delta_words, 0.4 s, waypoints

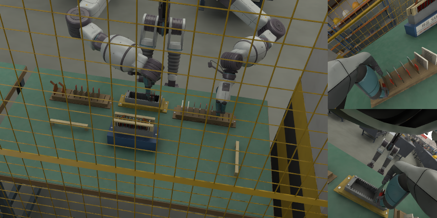R 7 1303 1416, -2 100 1, 15 -1 99, 29, tips 22 24 153, 22 92 155, 9 55 81. L 351 1351 1334, 0 100 0, 14 0 99, 29, tips 21 -24 154, 22 -92 155, 9 -54 93. Base. Camera 1420, 4 71 70, 100 -6 0

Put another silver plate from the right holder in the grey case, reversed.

R right 1 down 22 tipaway 0 close 15t501505499i501494499m500500500 L right 0 close 16t501494498i501508499m500500495 B500500500
